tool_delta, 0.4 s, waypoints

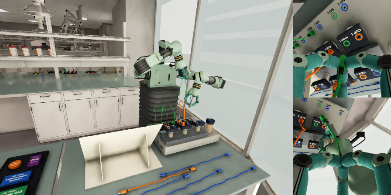R 296 209 1066, 41 91 11, 88 -42 23, 0, tips 0 -7 133, 7 3 133, -5 5 133. L 351 418 1031, -22 97 -6, 93 23 28, 8, tips 0 13 132, 12 -5 131, -9 -5 131. Base. Camera 658, 1 33 94, 100 -4 0

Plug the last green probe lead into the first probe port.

R483415557500499503515t500517485i477488477m521486477 L480499571490499500492t500485488i481510483m520511482 B500500500
